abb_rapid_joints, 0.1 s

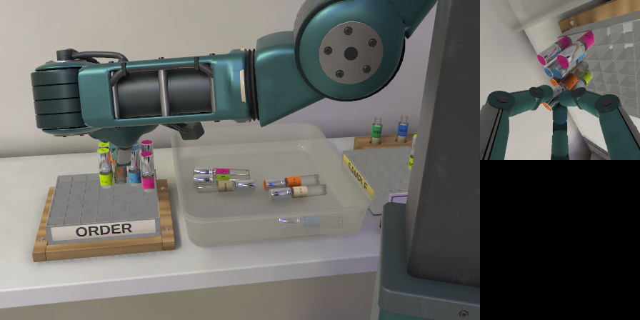R joints -100 23 61 -73 -100 -39, 203 473 114, 62 41 -67, -76 53 -37, 9, tips 0 -19 152, 6 4 149, -11 6 152. Torso joints 812. Base. Camera -459 135 427, 88 21 -43, 24 -97 1
MoveAbsJ [-100.0,23.1,60.8,-72.6,-99.5,-39.2], vmax, fine, tool0;
g_MoveTo 9.4;
Set_thumb [0.0,-18.7,152.0];
Set_index [6.2,3.6,148.7];
Set_middle [-11.2,6.5,151.9];
Set_torso [811.8];
Set_base [0.0,0.0,0.0];

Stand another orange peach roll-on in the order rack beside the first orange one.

MoveAbsJ [-100.0,23.6,58.1,-72.2,-98.9,-37.2], vmax, fine, tool0;
g_MoveTo 0.0;
Set_thumb [-1.0,-14.7,150.0];
Set_index [7.7,3.6,148.7];
Set_middle [-8.2,1.5,149.9];
